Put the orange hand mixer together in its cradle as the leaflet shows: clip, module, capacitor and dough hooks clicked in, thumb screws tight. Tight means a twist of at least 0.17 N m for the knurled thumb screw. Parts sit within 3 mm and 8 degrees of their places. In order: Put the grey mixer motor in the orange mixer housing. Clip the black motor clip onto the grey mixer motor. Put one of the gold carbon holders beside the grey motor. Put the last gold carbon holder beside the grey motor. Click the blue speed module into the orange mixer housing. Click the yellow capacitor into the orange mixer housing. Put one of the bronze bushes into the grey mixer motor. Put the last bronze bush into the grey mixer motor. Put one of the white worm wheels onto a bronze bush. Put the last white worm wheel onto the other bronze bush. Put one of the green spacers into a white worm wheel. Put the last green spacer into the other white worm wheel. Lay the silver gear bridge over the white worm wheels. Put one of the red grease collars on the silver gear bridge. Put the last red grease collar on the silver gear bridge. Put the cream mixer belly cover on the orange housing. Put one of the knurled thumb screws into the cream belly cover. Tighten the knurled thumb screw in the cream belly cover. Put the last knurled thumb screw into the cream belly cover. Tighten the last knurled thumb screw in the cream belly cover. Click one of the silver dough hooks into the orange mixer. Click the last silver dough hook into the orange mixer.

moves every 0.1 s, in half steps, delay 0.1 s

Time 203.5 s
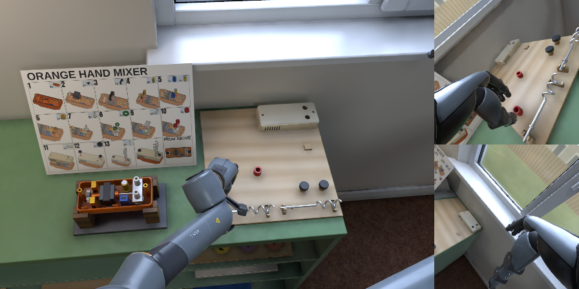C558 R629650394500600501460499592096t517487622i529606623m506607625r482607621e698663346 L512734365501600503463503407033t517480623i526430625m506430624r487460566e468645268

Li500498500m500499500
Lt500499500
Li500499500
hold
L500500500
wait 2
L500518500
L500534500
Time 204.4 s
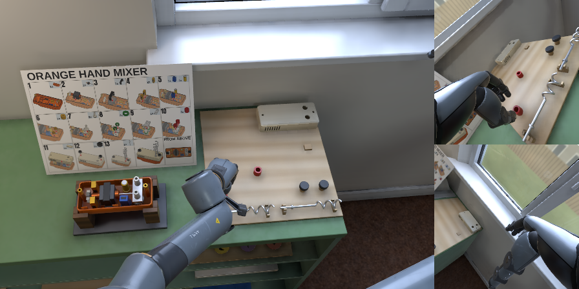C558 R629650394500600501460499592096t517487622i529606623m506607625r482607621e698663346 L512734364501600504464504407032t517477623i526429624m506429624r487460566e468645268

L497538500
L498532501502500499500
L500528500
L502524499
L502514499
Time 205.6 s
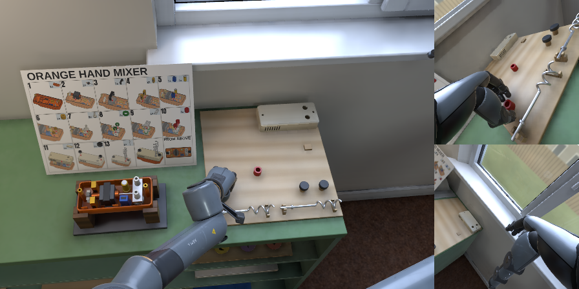C558 R629650394500600501460499592096t517487622i529606623m506607625r482607621e698663346 L512745364502600504464504407027t517475623i525432624m506432624r487460566e466653271

Lt500495499i500502499
Lt501490497i500504499m500504498r500500497
Lt502484495i499508498m500507497
L500490500t501488497m500506498r500500497
L497472500t501492498i500506498m500504499r500500497
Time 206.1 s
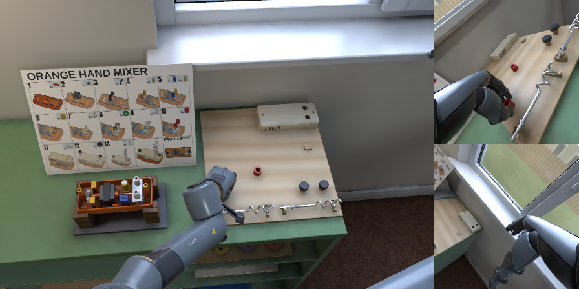C558 R629650394500600501460499592096t517487622i529606623m506607625r482607621e698663346 L512745364502600504464504407013t517467623i525436624m506438624r487460564e466653271

L484460500497502500500r500500497
L462456499494504502500r500500497
L442454501493506504500t500490497r500500497e512456484
L431456500491506502500t501489496i499507498m500505498e507476478
L424454498489508502500t501486496i499508498m500506498r500499498
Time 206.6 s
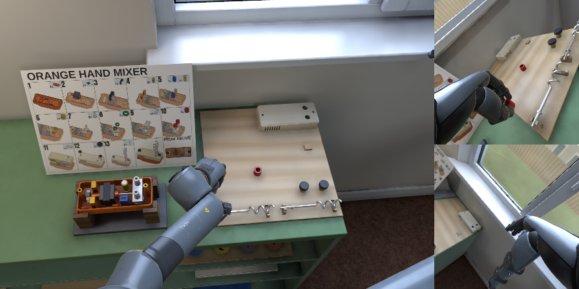C558 R629650394500600501460499592096t517487622i529606623m506607625r482607621e698663346 L502734365500600500461500408013t517467623i525437624m506438624r487460559e469643268

L418450498490508504500
L415448500488508505500t501486496i499509498r500499499
L412448500487508503500m500507497r500499499
L414448499489510502500
L414448499490508504500
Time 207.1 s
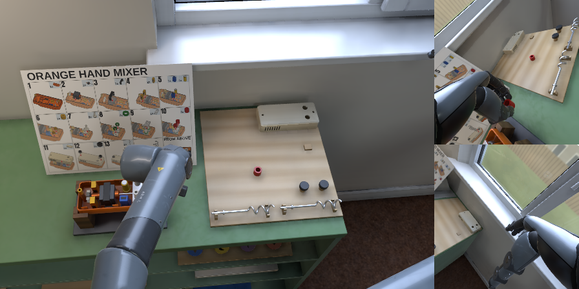C558 R629650394500600501460499592096t517487622i529606623m506607625r482607621e698663346 L480721364497600491454491412013t517467623i525437625m506438624r487458557e469641264

L418452500488508505500
L431462500490506504500
L442472501493504504500e503494521
L455488500r500499499e502496517
L469498498498502501500t501491497i500506498m500504498e501500513
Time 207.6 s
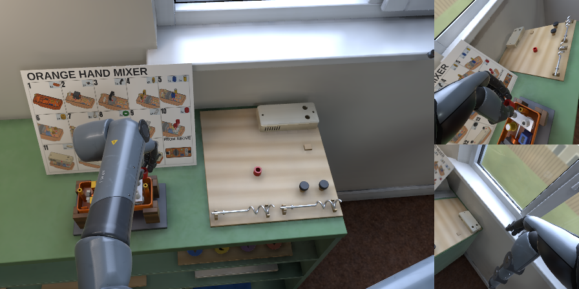C558 R629650394500600501460499592096t517487622i529606623m506607625r482607621e698663346 L461710364494599484449483415013t517467623i525437625m506438624r487458557e469640268

L485502498
hold
L500500500m500504499
hold
hold
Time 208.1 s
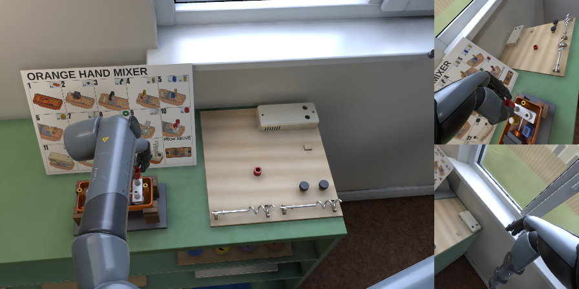C558 R629650394500600501460499592096t517487622i529606623m506607625r482607621e698663346 L458710364493598484449483416013t517467623i525437624m506438624r486457556e470640269

hold
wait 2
L500504500
L500506500
L499508498502500499500
L499508498
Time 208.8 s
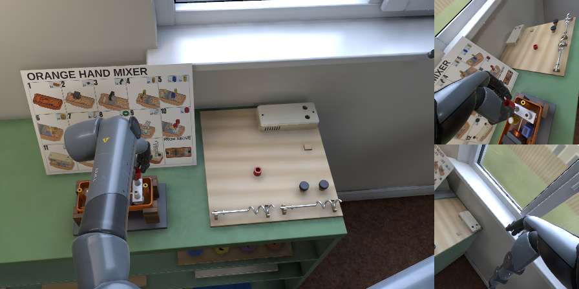C558 R629650394500600501460499592096t517487622i529606623m506607625r482607621e698663346 L458711364493598484449483416013t517467623i525437624m506438624r486457556e470641269

L499506498
L500504500
hold
L500502500
L500502497
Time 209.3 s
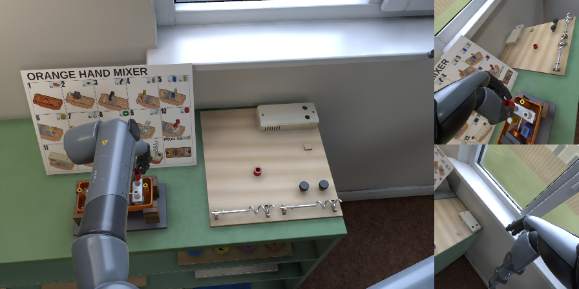C558 R629650394500600501460499592096t517487622i529606623m506607625r482607621e698663346 L458713364494599484449483416013t517467623i525437624m506438624r486457556e469641269

L499502496
L498502494
hold
L499500498502500499500
L499500498506500498500
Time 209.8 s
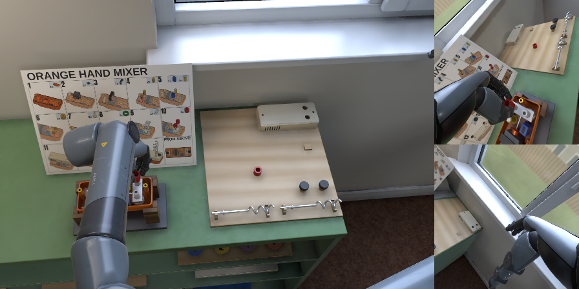C558 R629650394500600501460499592096t517487622i529606623m506607625r482607621e698663346 L457713363494599484449483416013t517467623i525437624m506438624r486457556e469641268

L499502496510500496500
L498502494513500494500
L498500494516500491500
L498502494519500491500
L498504494519500491500
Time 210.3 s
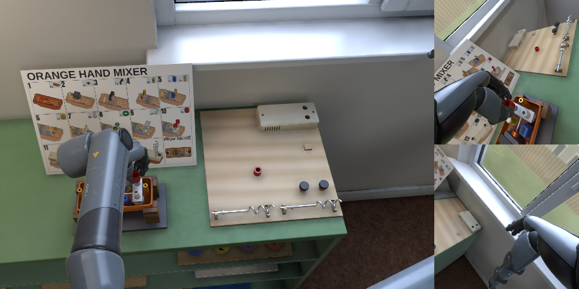C558 R629650394500600501460499592096t517487622i529606623m506607625r482607621e698663346 L457714362499600494448494415013t517467623i525437624m506438624r486457556e469643264

L497504497515500492500
L499506498509500495500
L500508500
L500510500
L500510500
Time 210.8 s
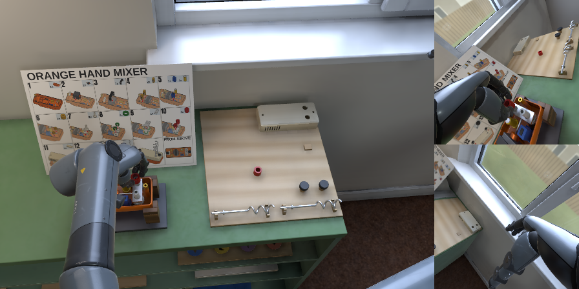C558 R629650394500600501460499592096t517487622i529606623m506607625r482607621e698663346 L457715362504600505448506415013t517467623i525437624m506438624r486457556e468645260

L500510500
L500510500
L500510500
L500510500
L500510500
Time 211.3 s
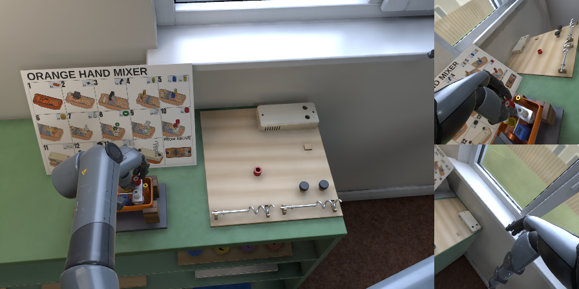C558 R629650394500600501460499592096t517487622i529606623m506607625r482607621e698663346 L457718362504600505448506415013t517467623i525437624m506438624r486457556e468645261

L500508500
Lt500491498m500505498
hold
hold
hold
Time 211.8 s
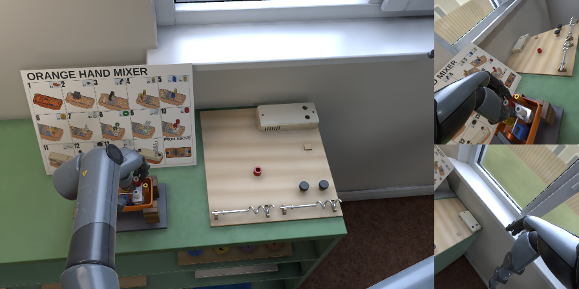C558 R629650394500600501460499592096t517487622i529606623m506607625r482607621e698663346 L457719362504600505448506415013t517468623i525437624m506439624r486457556e468646261

hold
Lt501494498i500504499m500503499
Lt500499500i500501500m500501500
Lt500501500i500499500m500499500
Lt500501500i500498500m500498500
Lt500502500i500498500m500498500
Lt500502500i500498500m500497500
Lt500507500i501494500m500493500r500501503
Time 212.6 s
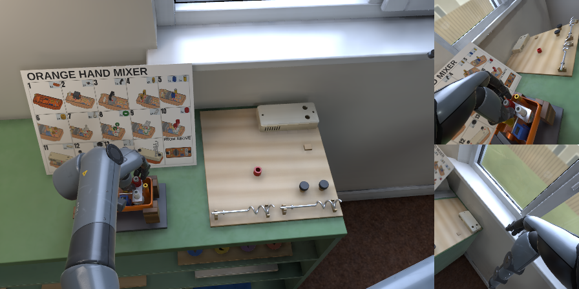C558 R629650394500600501460499592096t517487622i529606623m506607625r482607621e698663346 L457720362504600505448506415018t517470623i525435625m506436624r486457556e468646261

Lr500501505
Lt500505500r500501505
Li500499500r500501505
L500494500r500501505
L503478500r500501504
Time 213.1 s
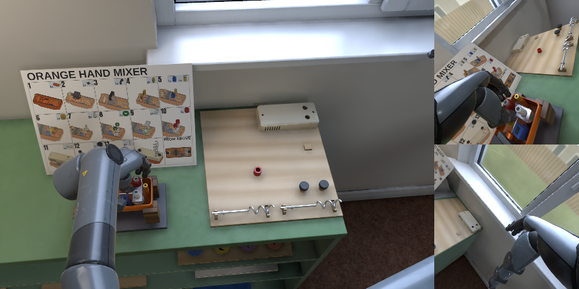C558 R629650394500600501460499592096t517487622i529606623m506607625r482607621e698663346 L457720362504600505448506415031t516477623i526429625m506430624r487459563e468646261

L514464504500496500500r500501503
L539468511498486501500
L567480518498476501500e508478482
L589486525501470502500
L600490529501468502500
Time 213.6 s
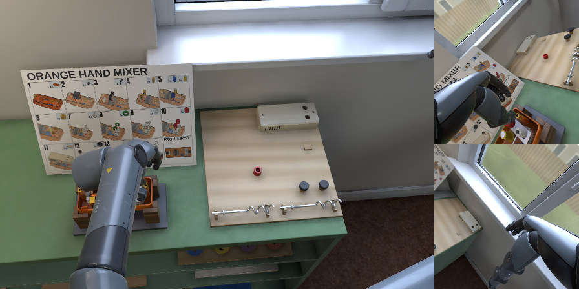C558 R629650394500600501460499592096t517487622i529606623m506607625r482607621e698663346 L467713365503600504460505409031t516477623i526429625m506430624r487460566e469643258

L605496528500466500500
L606500529500466500500
L604506531500466500500
L603516529500466500500
L602526528502464499500e503500567
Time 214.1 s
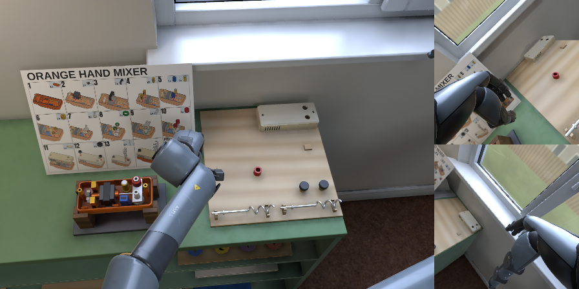C558 R629650394500600501460499592096t517487622i529606623m506607625r482607621e698663346 L494713372500600504489504401031t516477623i526429625m506430624r487460566e470639261

L599530530502464499500
L595538529502466499500
L592544528502466499500
L589546525502466499500e529518608
L582544524500470500500
